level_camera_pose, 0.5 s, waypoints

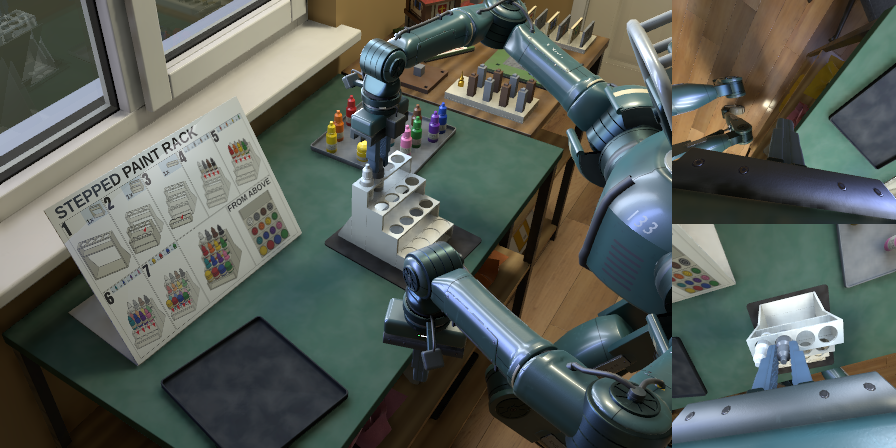R 74 828 1112, -1 100 -1, 64 1 77, 17. L 121 883 677, 0 100 0, -97 0 25, 0. Base. Camera 1766, 0 66 75, 100 0 0
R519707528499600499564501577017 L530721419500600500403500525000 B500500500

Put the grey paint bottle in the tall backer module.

R519707528499600499564501577032
